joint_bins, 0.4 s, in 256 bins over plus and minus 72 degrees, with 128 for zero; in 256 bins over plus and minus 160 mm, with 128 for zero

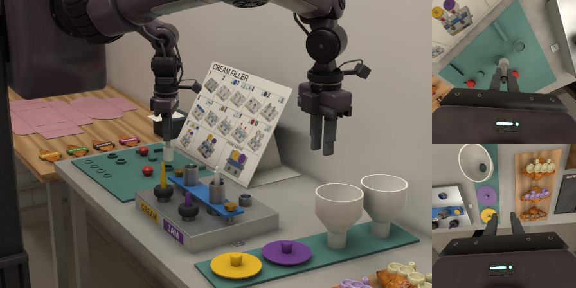R joints 122 60 -133 100 -72 13 126, 475 -359 1145, 0 0 -100, 1 -100 0, 28. L joints 90 53 -125 89 -54 1 -93, 471 335 967, 0 0 -100, -63 -78 0, 13. Torso joints 931. Base. Camera -366 -1400 1613, 47 82 -33, 87 -50 -1

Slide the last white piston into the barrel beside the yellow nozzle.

128 128 128 128 128 128 128 64 133 123 137 148 116 121 151 0 128 128 128 128
